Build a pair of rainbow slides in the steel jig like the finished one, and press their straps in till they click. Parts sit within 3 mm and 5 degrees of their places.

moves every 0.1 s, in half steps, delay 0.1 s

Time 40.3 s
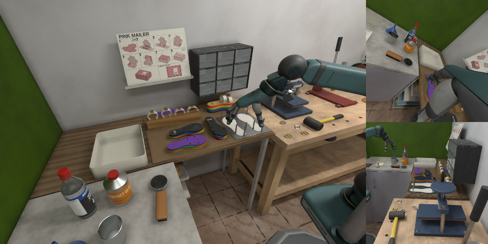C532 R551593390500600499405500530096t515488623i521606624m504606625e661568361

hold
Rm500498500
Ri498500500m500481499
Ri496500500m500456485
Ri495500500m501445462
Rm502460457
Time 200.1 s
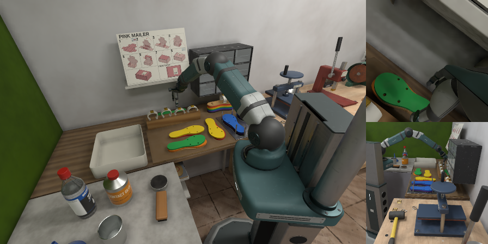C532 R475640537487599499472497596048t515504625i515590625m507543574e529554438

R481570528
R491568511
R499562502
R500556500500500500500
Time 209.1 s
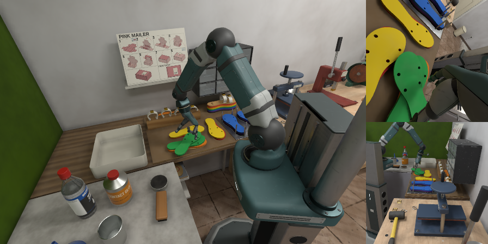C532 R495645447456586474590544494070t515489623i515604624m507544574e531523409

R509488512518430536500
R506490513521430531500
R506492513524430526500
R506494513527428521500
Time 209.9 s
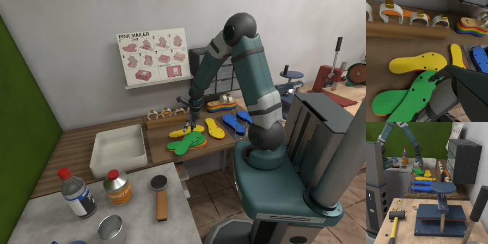C532 R498641452467585459526550583070t515489623i515604624m507544574e542515401

R505498508539430501500
R503498507542432497500
R504498505542432493500
R502500504544434489500
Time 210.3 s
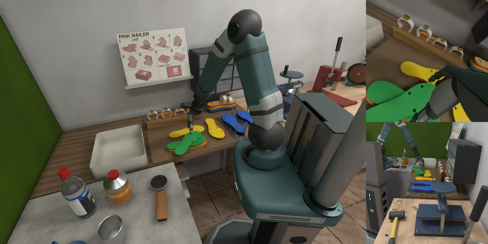C532 R500641454486596474480523595070t515489623i515604624m507544574e544513398

R502500504542438488500
R503500502537452490500
R502500501529466492500
R500502500515480495500
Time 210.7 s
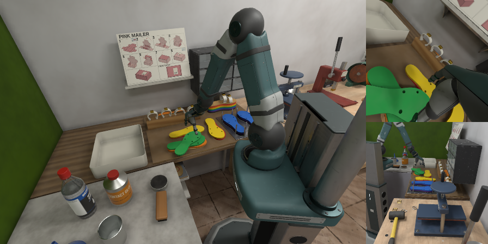C532 R501641456499600499447501585070t515489623i515604624m507544574e544513397

hold
hold
hold
R499516502500500500500
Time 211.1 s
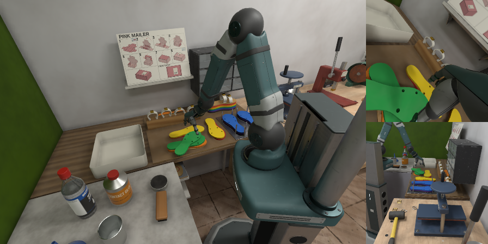C532 R501642456501600501444500583070t515489623i515604624m507544574e544513397

R498536503501498498500
R497554505
R497560505501496498500
R498552503
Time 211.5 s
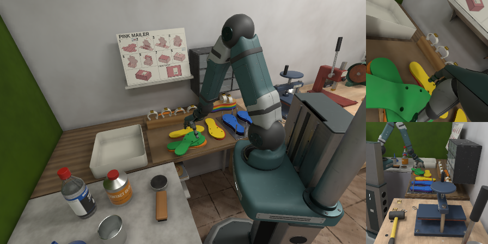C532 R501652457502600501443500582070t515489623i515604624m507544574e538518406

R499540502
R500526500
R501514498
R501506498
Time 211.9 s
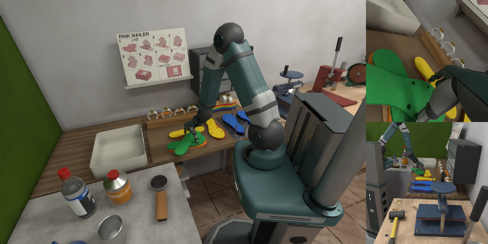C532 R500658457502600502443500582070t515489623i515604624m507544574e535522411

Rt500501500
Rt501505501i500492501
R500502500t501509501i500491501
hold
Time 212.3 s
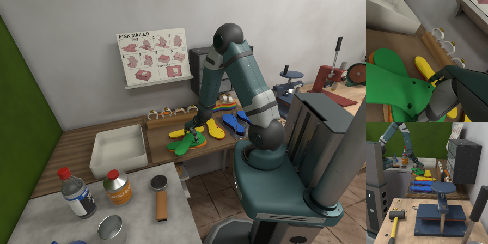C532 R501658457502600501443500582065t515490623i515597625m507544574e535522411

Rt500507501i500499500
Rt500507502i500495501m500500499
Rt500510502i500490501m500500497
Rt500513502i500487501
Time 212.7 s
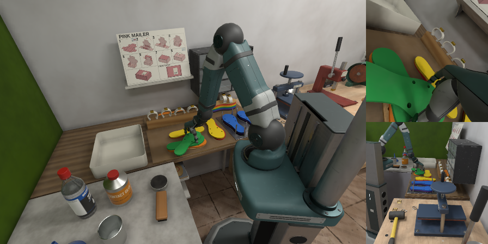C532 R500658457502600501443500582060t515494624i515594626m507544573e535522411

R500500500i500489501m500500497
R500496500t500514502m500500497
Rt501513502m500500497
Rm500500497
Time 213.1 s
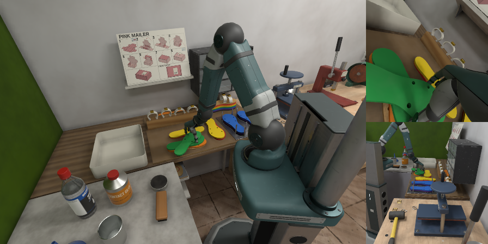C532 R500657457502600501443500582057t515496625i515593626m507544569e535522410

hold
Ri501490501m500500497
R499498502
R499482502m500500497
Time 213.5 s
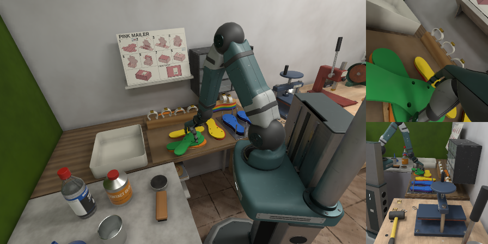C532 R500657457502600501442500582056t515497625i516592626m507544566e535521410

R500462500
R500446500
R496438507m500501498
R478436536503494495500
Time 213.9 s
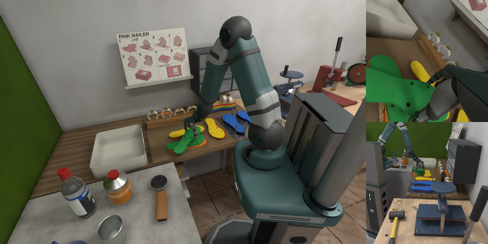C532 R500647458502600502443500582055t515498625i516591626m507544564e540516402

R458438566507486492500
R443444587511482490500
R434448598511480490500
R432450601512478488500
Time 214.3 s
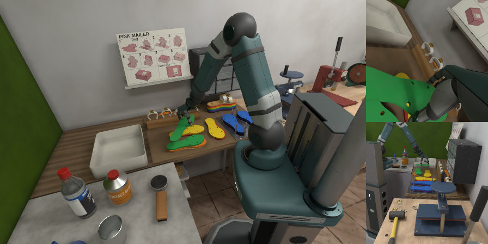C532 R489635475508599508433499574054t516499625i516591626m507545562e540516403

R431452603513478489500
R431454603515478490500
R432456604516478489500
R432456604514478488500
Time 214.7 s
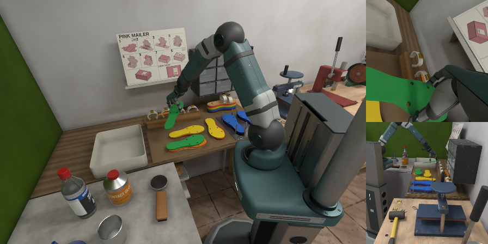C532 R475625498514597520421499562053t516499625i516591626m507545562e533523412

R433458600513480489500
R446466582512484491500
R463476557510488495500
R480486530
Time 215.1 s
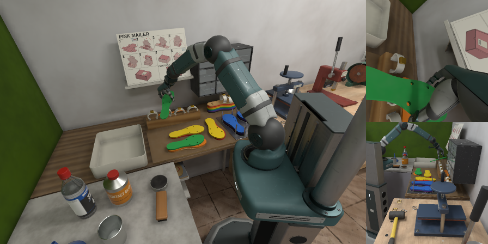C532 R464617515518594529414501552053t516500625i516590626m507545562e527533421

R492494509504498500500
hold
hold
B499500501
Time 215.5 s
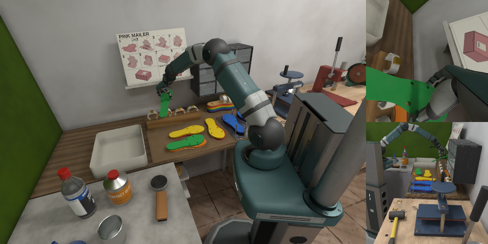C532 R463617517518593531414500551053t516500625i516590626m507545562e527534421

B494500505
B483500512
Rt499507500i500492500 B470499522
R504496498 B458499532
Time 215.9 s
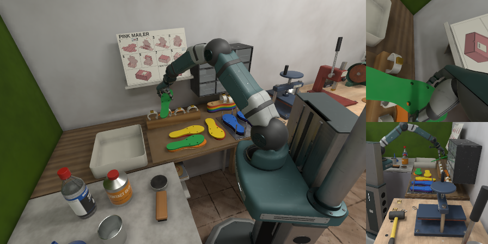C532 R465617513517593531412500548052t515500625i516590626m507545562e532534419

B449498539
R501500498500500500500t500509500i500491500 B442498543
R501500498 B438497546
B435497547
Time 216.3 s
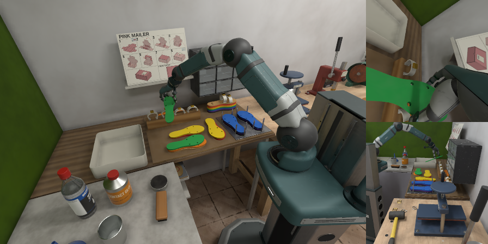C532 R472617496513593533407500537052t515500624i515589626m507545562e549534411

B435497546
B437497543
B442497541
B450498535
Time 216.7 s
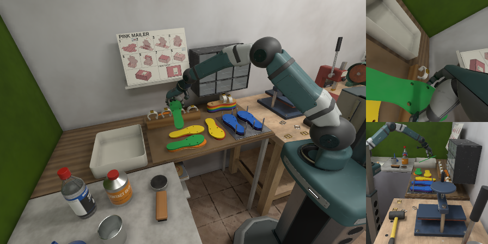C532 R483617479508594534403500524051t515500624i515589626m507545562e570534405

Rt500511501i500490500 B460498527
B471499519
R496502501 B483499511
R500502503 B493499503
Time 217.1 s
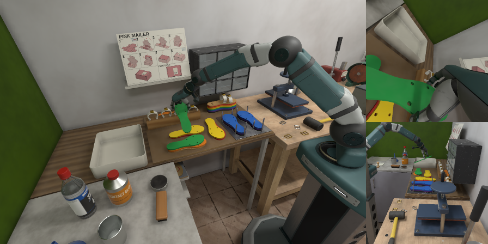C532 R489616471506593535402500518051t515501625i515588626m507545562e581534404

R498502501 B493499500
B485499500
B474499501
B464499501
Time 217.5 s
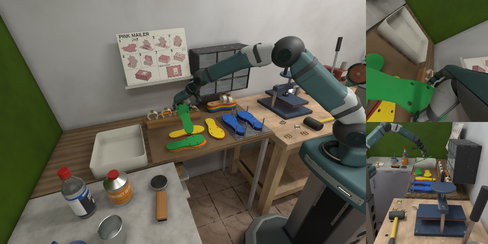C532 R494617472506593535402500517050t515501625i515588626m507545562e587534405

B456499500
B449499501
B443499502
B437500502
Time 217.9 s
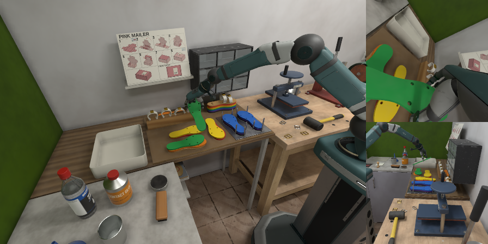C532 R513617475506593535401500516050t515502625i515588626m507545562e607534409

B433500502
B431500504
B430499505
B430500504
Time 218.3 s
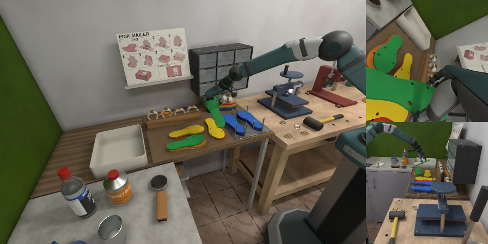C532 R541617480505593535401500515050t515502625i515588626m507545562e635534415

B432500503
B435500504
B439500505
B445500504
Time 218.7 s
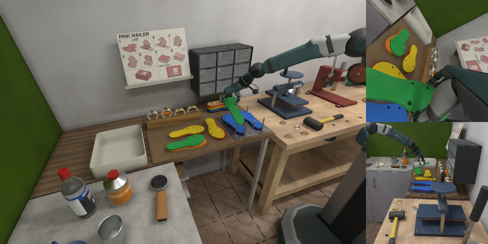C532 R567617485505593535401500514050t515502625i515588626m507545562e662534421

B452500503
B459500503
B468500502
B477500502
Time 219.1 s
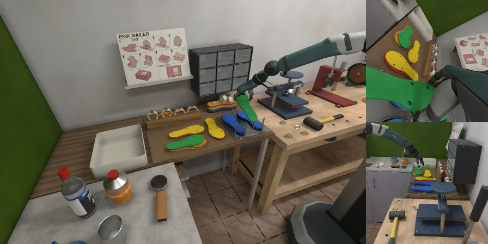C532 R584617489504593535401500513050t515502625i515588626m507545562e679534425

B487500501
hold
hold
hold
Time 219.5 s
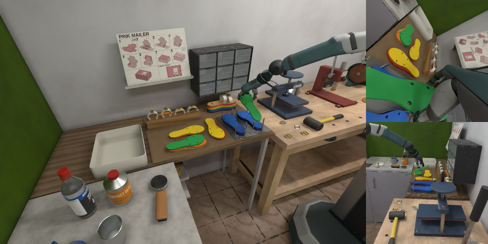C532 R587617490505593535401500513049t515502625i515588626m507545562e683534426

hold
hold
hold
R478508511 B500500500
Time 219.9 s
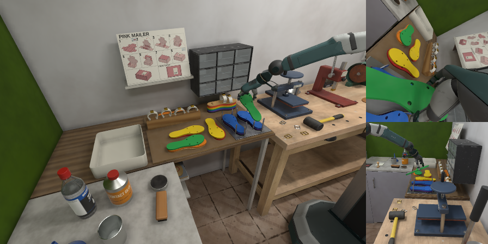C532 R586617489504593535401500513049t515502625i515588626m507545562e682534426

R455514523497502500500
R431524535
R423528541497502500500
R441530531498502501500
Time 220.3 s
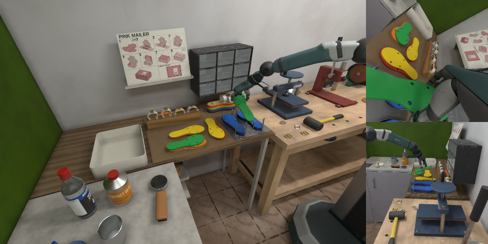C532 R574621496506594533401501514049t515502625i515588626m507545562e673549432

R464528519
R483524507
R496526501
R500532500
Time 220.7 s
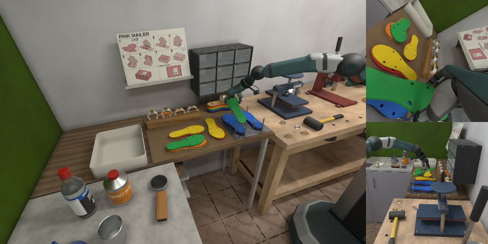C532 R569627498505594533401500515049t515502625i515588626m507545562e669559434

R500536500
R500548500
R500558500
R500554503
